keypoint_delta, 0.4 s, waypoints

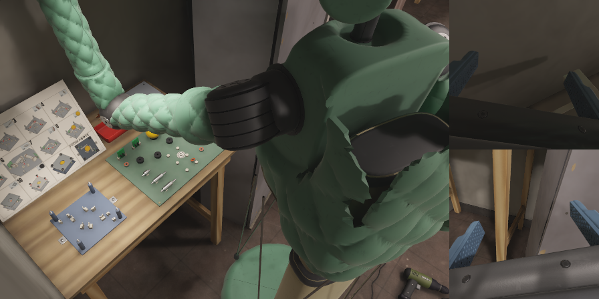R 303 1290 841, -88 14 46, 39 -34 85, 110. L -481 253 659, -35 -43 -84, 91 -37 -19, 110. Base. Camera 1983, 2 78 63, 100 -3 0

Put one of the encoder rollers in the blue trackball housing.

R498500500 L496502500 B487468519
